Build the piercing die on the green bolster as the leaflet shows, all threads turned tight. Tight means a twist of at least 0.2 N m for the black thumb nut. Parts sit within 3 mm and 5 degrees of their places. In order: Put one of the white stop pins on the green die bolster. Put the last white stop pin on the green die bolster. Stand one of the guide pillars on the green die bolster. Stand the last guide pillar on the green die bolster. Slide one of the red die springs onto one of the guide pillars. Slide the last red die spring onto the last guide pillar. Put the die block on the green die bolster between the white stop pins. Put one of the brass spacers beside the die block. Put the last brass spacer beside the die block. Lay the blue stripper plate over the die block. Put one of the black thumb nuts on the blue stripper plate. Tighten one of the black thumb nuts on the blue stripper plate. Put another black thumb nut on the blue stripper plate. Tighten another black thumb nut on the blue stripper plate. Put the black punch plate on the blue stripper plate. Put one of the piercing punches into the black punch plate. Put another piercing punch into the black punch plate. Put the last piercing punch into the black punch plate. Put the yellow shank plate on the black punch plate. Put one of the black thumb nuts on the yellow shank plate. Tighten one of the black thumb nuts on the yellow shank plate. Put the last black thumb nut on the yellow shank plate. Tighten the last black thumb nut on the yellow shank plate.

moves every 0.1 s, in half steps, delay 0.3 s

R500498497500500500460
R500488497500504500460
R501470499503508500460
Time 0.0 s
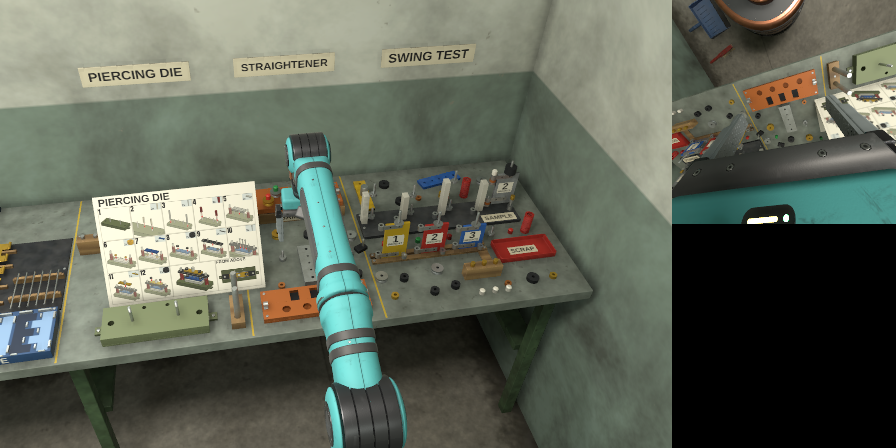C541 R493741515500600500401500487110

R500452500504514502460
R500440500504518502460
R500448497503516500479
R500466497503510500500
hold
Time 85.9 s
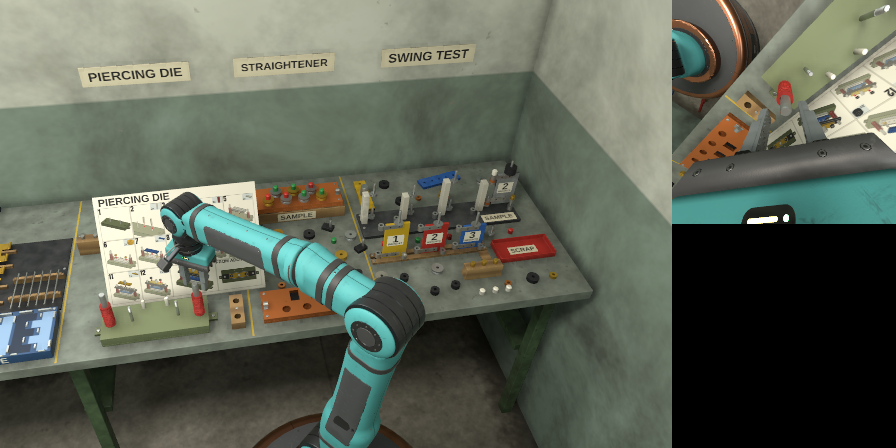C541 R423786519500600500405500531039

R610466574509480497500
R616488577509480497500
R619502580509480497500
R619516580509480497500
R616528580510480499500
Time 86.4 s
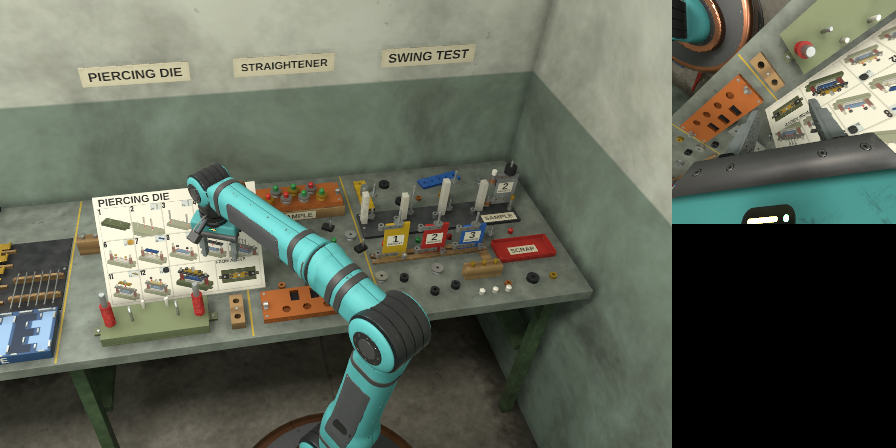C541 R440773532500600504402500519066

R613540580510482499500
R610550577511480497500
R607558574511480497500
R605566571510480499500
R599576568510480499500
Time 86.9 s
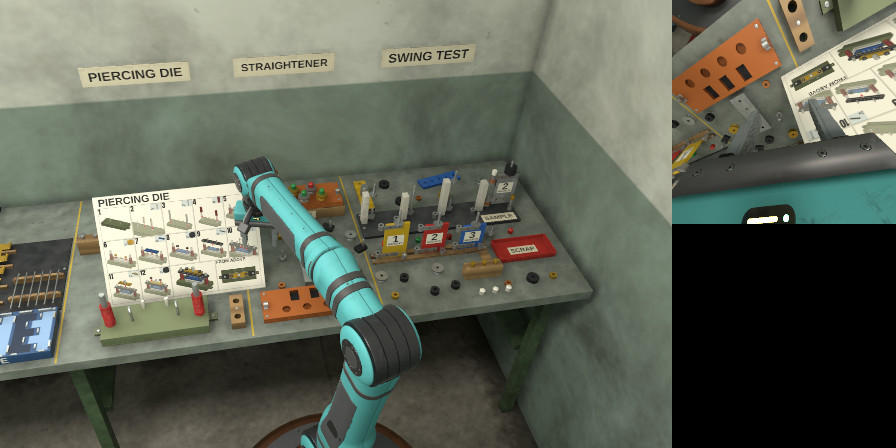C541 R463778548500600510400499505066

R593586566510480499500
R585598560510480499500
R575604552508482500500
R560600539508484500500
R542586529508486500500
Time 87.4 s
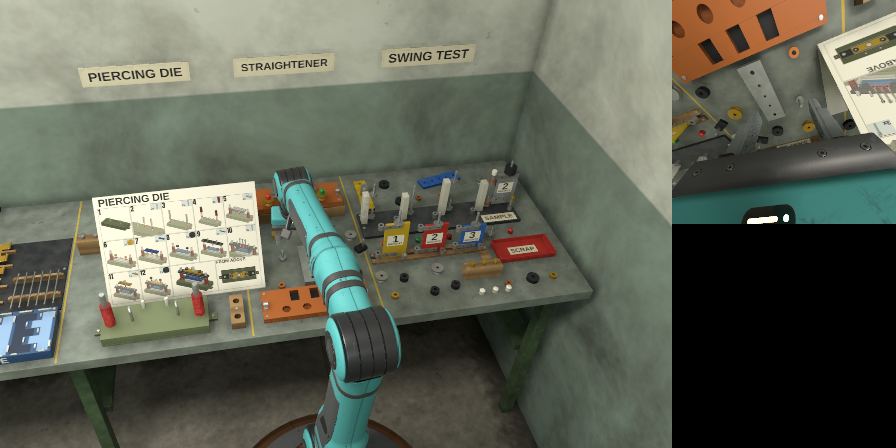C541 R483792562498599516400500491066

R524556513
hold
hold
hold
hold
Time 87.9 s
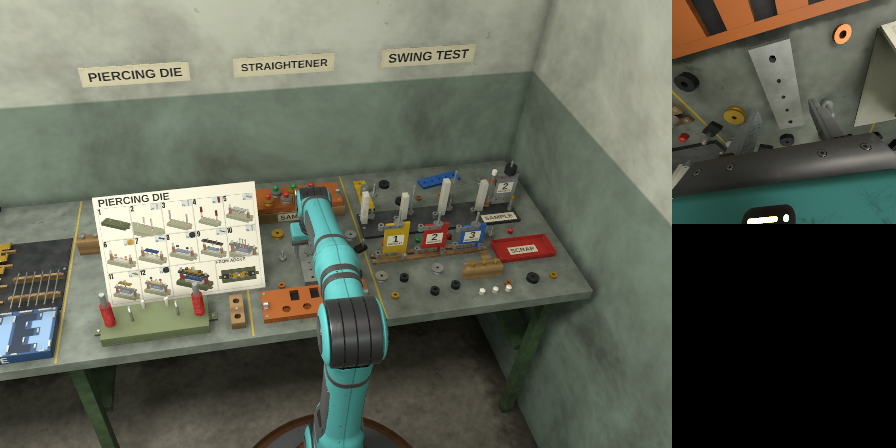C541 R493809569496598520402500481066

hold
hold
hold
R499500499
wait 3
R499514499
R497530497
R497546497
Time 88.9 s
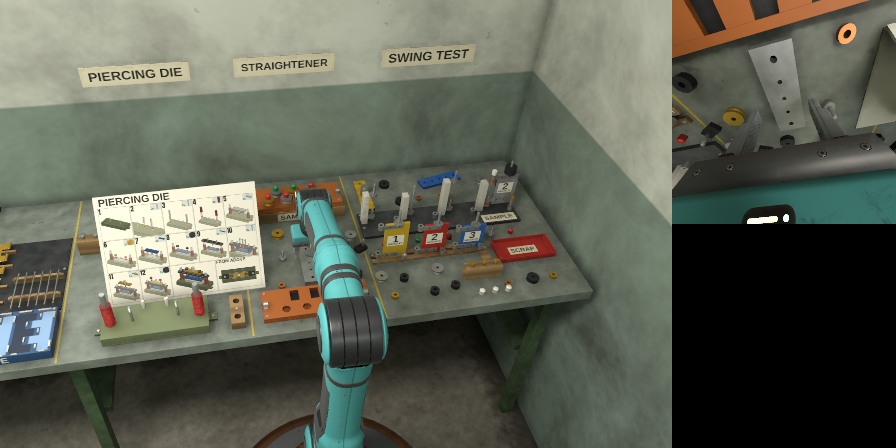C541 R493810570496598521402500481066

R497548497
R499534499
R500518497
R501506499
hold
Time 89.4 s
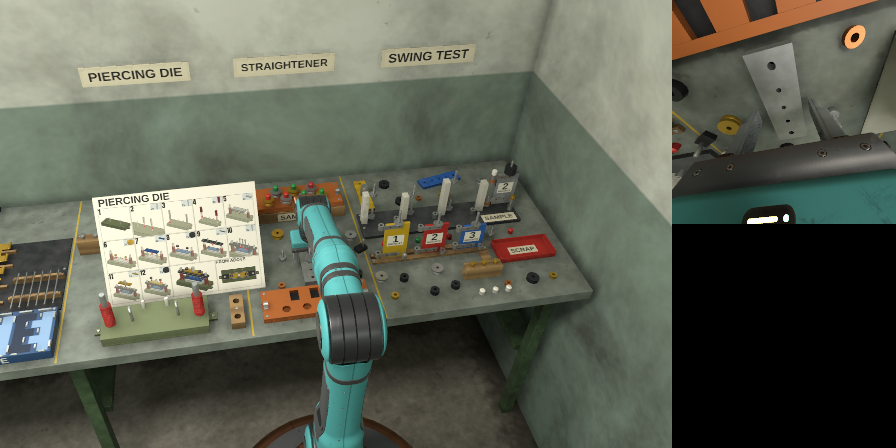C541 R493816569496598520402500481066

hold
R499498499500500500460
R500498497500500500460
R500498497500500500460
R501498499500500500490
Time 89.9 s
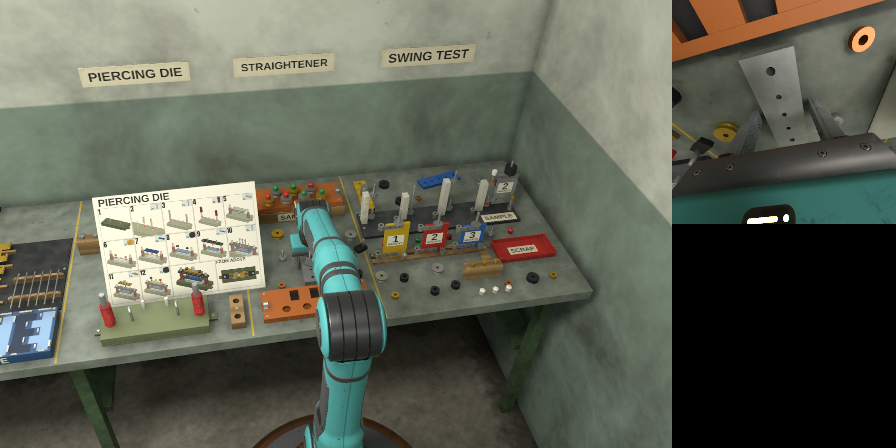C541 R493819569496598520402500481066

R501498499500500500490
R501498499500500500490
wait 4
R500466497500506500500
R500434497500514500500
R497396497500528500500
R493370493500538500500
R483364488500546500500
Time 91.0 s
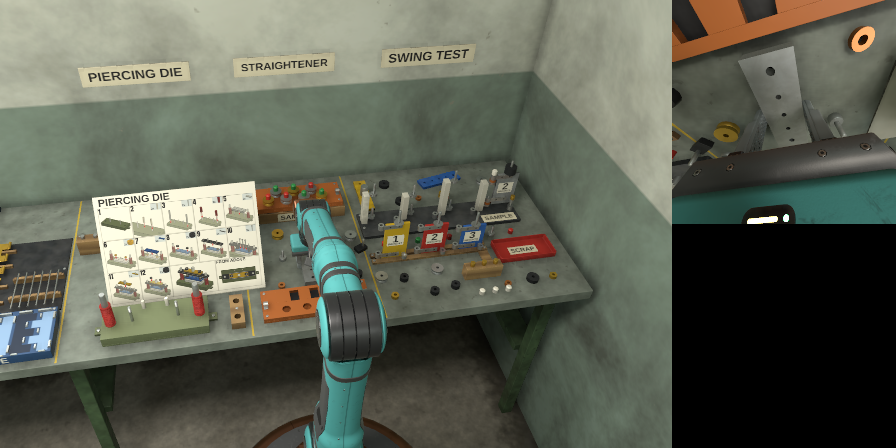C541 R493819569496598520402500482050

R469368482501548499500
R450380471503550500500
R434392460503550500500
R420410452501550501500
R409424446500550500500
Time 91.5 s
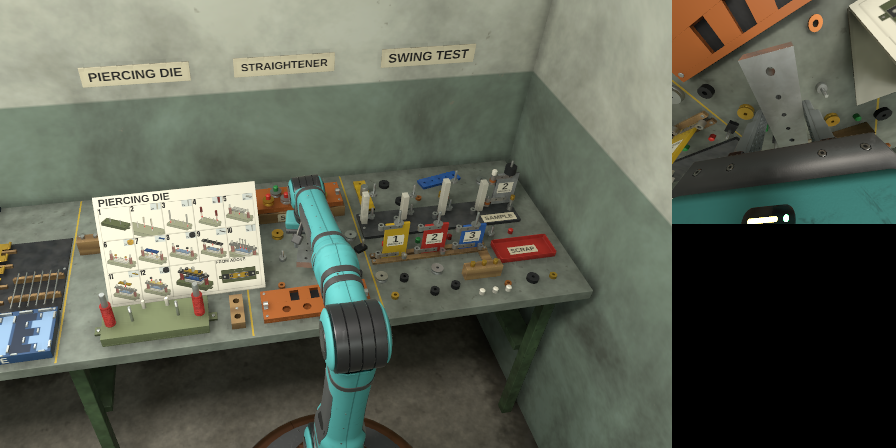C541 R491797568502598520400500507050

R399438441500550500500
R395446440500550500500
R392456437500550500500
R391462436500550500500
R390468434500552500500
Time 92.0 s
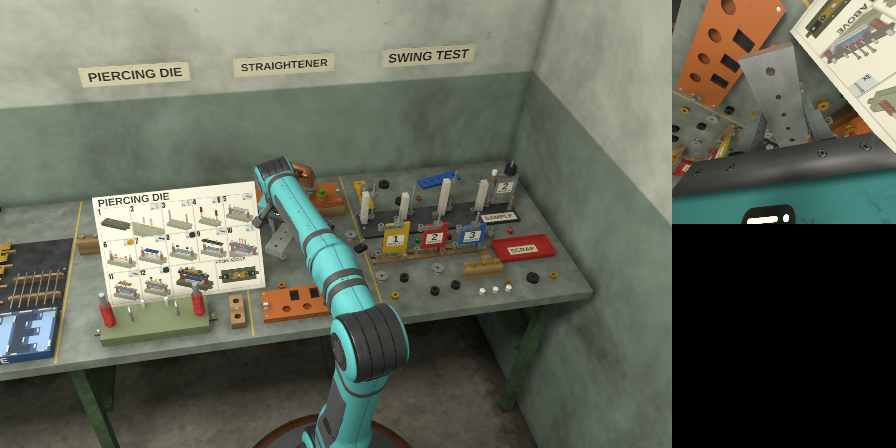C541 R475780559509598518409500542050

R388474433500552500500
R388478433500550500500
R388482433500550500500
R388484433500550500500
R388488433500550500500
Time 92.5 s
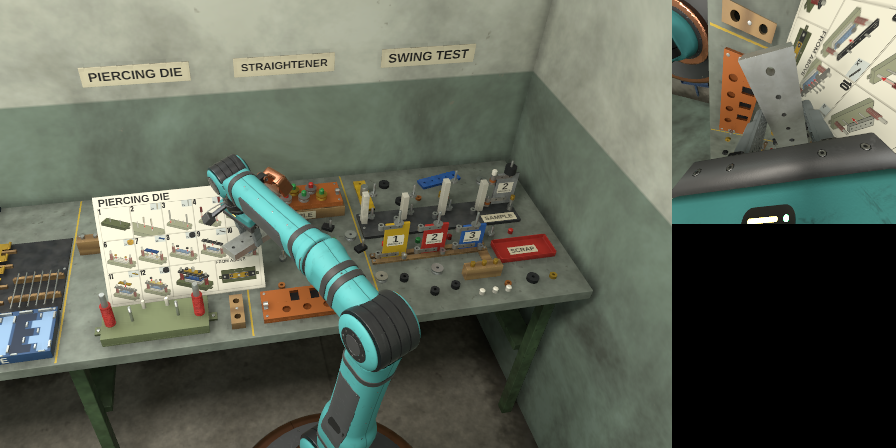C541 R453774547515598514430500572050

R388492433500550500500
R387496431500548500500
R384502431499542501500
R381508431499532501500
R380518430499520501500
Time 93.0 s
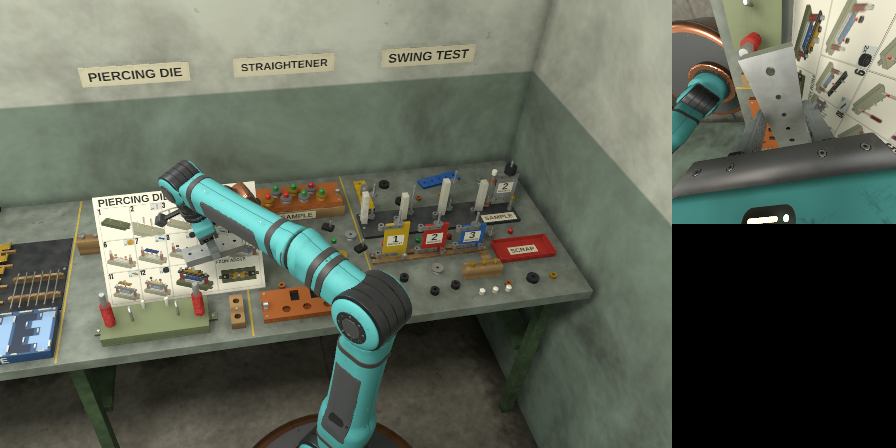C541 R430772534519598508460500592050

R381532431
R395558437500504500500
R413582447
R443594463
R469588480
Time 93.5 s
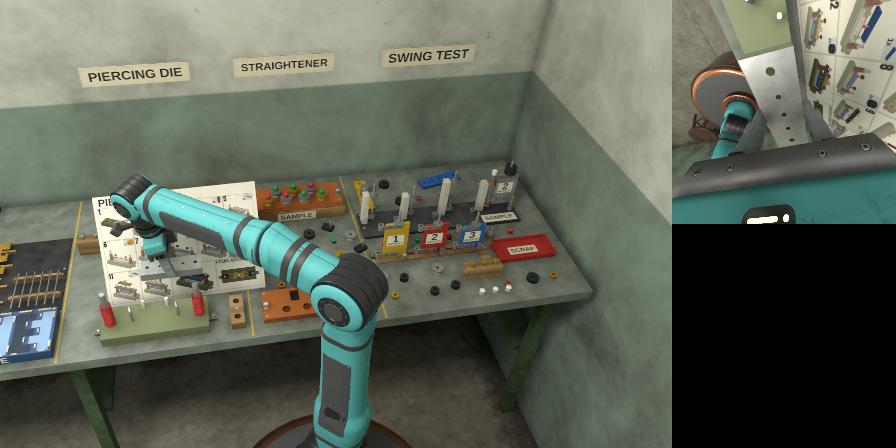C541 R407776520520598504480500598050

R487558490
R497528494
hold
hold
hold
